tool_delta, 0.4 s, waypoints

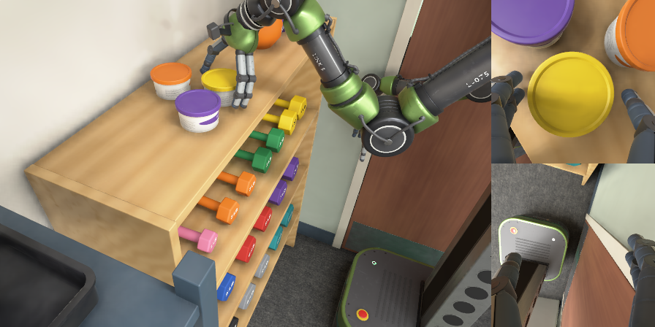R 465 868 1103, -2 100 0, 10 0 99, 126, tips 0 -75 146, 12 74 147, -12 74 147. L -41 390 699, -33 94 -11, -59 -11 80, 122, tips 0 70 145, 12 -69 147, -12 -69 147. Camera 1672, 2 66 75, 100 -2 0

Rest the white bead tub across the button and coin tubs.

R500500500500500500500 L526511441499500502499t500500500i500500500m500500500
